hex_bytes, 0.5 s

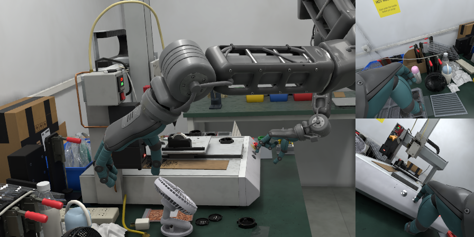R 300 541 1523, -52 85 10, -81 -53 25, 42, tips 15 8 124, 15 85 126, 6 43 74, -10 40 66. L -98 261 705, 0 94 33, 100 0 1, 60, tips 15 -9 125, 21 -84 125, 5 -84 125, -13 -85 122. Base. Camera 629, -2 24 97, 100 7 0

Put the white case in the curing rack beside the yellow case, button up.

8098386128008008008F3800800800800800800800800800800800800800800800800800800602800800800800800800800800800800800800800800800
